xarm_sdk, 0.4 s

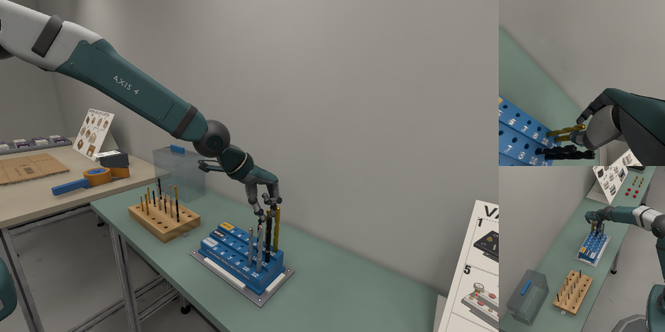R 502 -435 157, -6 -26 -96, 89 -45 7, 7, tips 15 31 124, 16 62 126, 7 44 69. Base. Camera 15 -613 460, 85 40 -33, 44 -90 2
arm.set_servo_cartesian([502.3, -435.2, 157.2, 175.7, 15.2, 62.0])
arm.set_gripper_position(60)
arm.move_thumb(15.0, 31.3, 124.5)
arm.move_index(15.6, 62.5, 125.8)
arm.move_middle(6.5, 43.6, 69.2)
base.move(0.0, 0.0, 0.0)

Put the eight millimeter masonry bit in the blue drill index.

arm.set_servo_cartesian([502.0, -433.4, 187.0, 175.8, 15.2, 61.9])
arm.set_gripper_position(61)
arm.move_thumb(15.1, 31.4, 124.5)
arm.move_index(15.6, 62.4, 125.8)
arm.move_middle(6.5, 43.6, 71.2)
base.move(0.2, 0.0, 0.0)
